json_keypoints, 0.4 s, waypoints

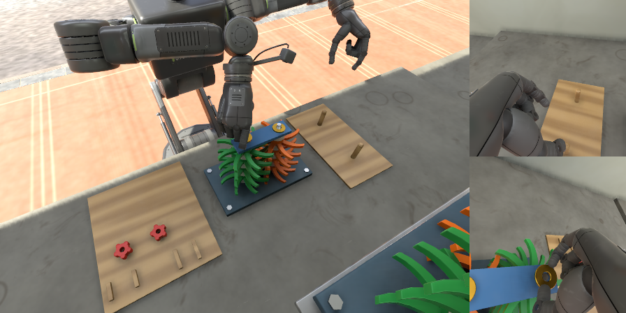R 578 -33 191, 1 6 -100, 82 -57 -3, 16, tips 16 25 107, 17 66 109, 6 45 63, -10 43 56, -22 42 51. L 486 352 234, 29 -41 -87, -81 -58 0, 33, tips 15 -14 124, 15 -80 125, 7 -43 74, -10 -40 66, -21 -39 60. Base. Camera 905 -223 626, -54 26 -80, 46 89 -1
{"right": {"points": [576.9, -40.1, 311.1, 562.9, -22.9, 191.8, 592.5, -43.3, 190.8], "thumb": [16.5, 24.7, 107.4], "index": [17.2, 66.3, 108.6], "middle": [6.3, 44.9, 62.6], "ring": [-10.3, 43.4, 56.1], "little": [-22.1, 42.1, 51.3]}, "left": {"points": [451.3, 401.4, 337.7, 464.6, 337.1, 233.9, 507.6, 367.7, 233.8], "thumb": [14.6, -13.8, 124.2], "index": [14.6, -79.7, 125.3], "middle": [6.6, -43.2, 74.1], "ring": [-9.6, -40.0, 66.1], "little": [-21.4, -39.5, 59.9]}, "base": [0.0, 0.0, 0.000]}

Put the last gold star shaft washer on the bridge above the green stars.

{"right": {"points": [576.1, -40.6, 296.9, 568.4, -27.6, 177.4, 585.4, -39.3, 176.8], "thumb": [16.2, 26.7, 106.4], "index": [18.2, 63.4, 107.7], "middle": [6.3, 44.9, 62.5], "ring": [-10.4, 43.6, 55.7], "little": [-21.7, 42.1, 51.4]}, "left": {"points": [451.0, 401.2, 338.0, 464.2, 336.8, 234.2, 507.3, 367.5, 234.2], "thumb": [14.7, -14.3, 124.2], "index": [14.6, -79.9, 125.3], "middle": [6.6, -43.2, 74.2], "ring": [-9.6, -40.0, 66.2], "little": [-21.2, -39.5, 60.0]}, "base": [-0.1, 0.0, 0.000]}
